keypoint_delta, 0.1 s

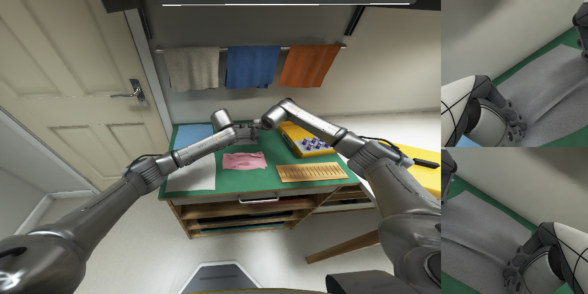R 181 548 608, -6 100 0, -3 0 100, 4, tips 17 41 132, 25 50 134, 7 72 133, -11 61 132. L 23 548 599, 6 100 1, 9 1 -100, 0, tips 18 -44 132, 26 -50 134, 6 -61 132, -12 -54 131. Base. Head -4 45. Camera 562, 0 71 70, 100 0 0

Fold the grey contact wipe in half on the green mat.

R500501500501500495501501504t500499503i500501501m500499503r500494500 L500501501500501499500501499t503474487i493517491m500502500r500502500 B500500500
